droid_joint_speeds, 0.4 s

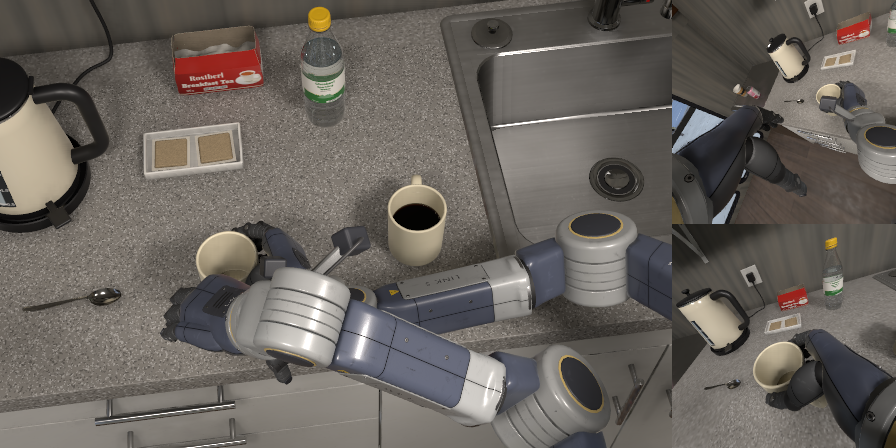R joints 2 64 -72 57 -1 -67 145, 737 -2 108, 71 41 -58, 50 -87 0, 71, tips 16 6 125, 21 91 125, 4 92 125, -13 90 122, -27 84 111. L joints -43 85 48 84 -58 -98 -26, 580 124 293, 0 0 -100, -100 0 0, 96, tips 15 12 123, 21 -106 124, 4 -106 125, -13 -107 122, -28 -104 102. Torso joints 634. Camera 198 399 1212, 36 -41 -84, -79 -62 -3

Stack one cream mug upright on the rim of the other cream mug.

[0.58, 0.04, -0.01, 0.85, 0.19, -0.36, -0.30, 0.42, 0.000, 0.000, 0.000, 0.000, 0.000, 0.000, 0.000, 0.000, 0.000, 0.000, 0.000, 0.000, 0.000, 0.000, 0.000, 0.01, 0.01, 0.00, -0.01, 0.00, 0.00, 0.00, 0.00, 0.000, 0.000, 0.000, 0.000, 0.000, 0.000, 0.000, 0.000, 0.000, 0.000, 0.000, 0.000, 0.000, 0.000, 0.000, -0.003]
